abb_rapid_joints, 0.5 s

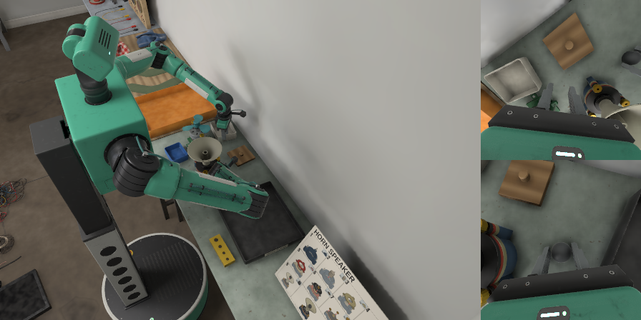R joints 57 18 -114 91 18 -49 -101, 500 13 821, 43 26 -86, 52 -86 0, 43. L joints 69 40 -101 92 72 -67 -164, 570 220 932, 0 0 -100, -66 -75 0, 31. Torso joints 852. Base. Camera 32 -954 2183, 31 59 -75, 88 -47 0
T_ROB_R: MoveAbsJ [56.8,18.3,-114.0,90.9,18.0,-49.4,-100.9], vmax, fine, tool0;
T_ROB_R: g_MoveTo 42.5;
T_ROB_L: MoveAbsJ [69.2,39.9,-101.2,91.8,71.7,-66.7,-164.0], vmax, fine, tool0;
T_ROB_L: g_MoveTo 31.4;
Set_torso [852.1];
Set_base [0.0,0.0,0.0];

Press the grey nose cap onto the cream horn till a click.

T_ROB_R: MoveAbsJ [57.0,18.3,-114.0,90.9,18.3,-49.4,-101.0], vmax, fine, tool0;
T_ROB_R: g_MoveTo 28.0;
Set_base [0.2,0.1,0.0];
